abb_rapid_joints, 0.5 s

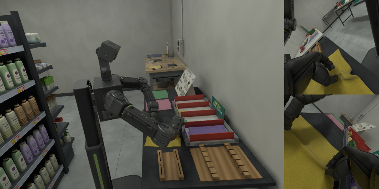R joints 56 45 -84 99 78 -39 -23, 467 -87 12, 1 3 -100, 32 95 3, 1, tips 13 26 104, 17 39 104, 3 39 105, -10 38 102, -24 40 92. L joints 72 30 -108 115 81 -37 -27, 309 -33 35, -2 -3 -100, 31 95 -4, 19, tips 13 -25 103, 17 -56 105, 4 -59 105, -10 -59 102, -24 -61 92. Torso joints 745. Base. Camera 53 -1116 782, 18 91 -37, 97 -23 -10
T_ROB_R: MoveAbsJ [56.0,45.0,-84.2,99.4,77.9,-39.2,-23.4], vmax, fine, tool0;
T_ROB_R: g_MoveTo 0.8;
T_ROB_R: Set_thumb [13.0,25.6,104.3];
T_ROB_R: Set_index [17.4,38.9,104.4];
T_ROB_R: Set_middle [2.9,38.9,104.7];
T_ROB_R: Set_ring [-10.4,38.3,102.1];
T_ROB_R: Set_little [-23.5,39.6,91.7];
T_ROB_L: MoveAbsJ [72.1,29.6,-108.1,114.8,81.0,-36.7,-27.1], vmax, fine, tool0;
T_ROB_L: g_MoveTo 19.5;
T_ROB_L: Set_thumb [13.2,-25.2,103.4];
T_ROB_L: Set_index [17.4,-55.7,104.9];
T_ROB_L: Set_middle [3.7,-58.8,104.9];
T_ROB_L: Set_ring [-10.2,-59.1,101.9];
T_ROB_L: Set_little [-23.5,-60.5,91.9];
Set_torso [744.8];
Set_base [0.0,0.0,0.0];

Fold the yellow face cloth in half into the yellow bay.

T_ROB_R: g_MoveTo 0.0;
T_ROB_R: Set_thumb [16.9,58.1,89.0];
T_ROB_R: Set_index [15.5,22.5,94.9];
T_ROB_R: Set_middle [4.4,30.9,100.4];
T_ROB_R: Set_little [-23.4,39.6,91.8];
T_ROB_L: MoveAbsJ [69.2,28.5,-109.0,110.8,81.0,-34.9,-30.5], vmax, fine, tool0;
T_ROB_L: g_MoveTo 25.9;
T_ROB_L: Set_thumb [12.3,-20.1,105.1];
T_ROB_L: Set_index [17.4,-58.5,105.6];
T_ROB_L: Set_middle [3.7,-57.8,105.2];
T_ROB_L: Set_ring [-10.2,-59.0,101.9];
T_ROB_L: Set_little [-23.5,-60.3,91.9];
Set_base [0.1,0.0,0.0];
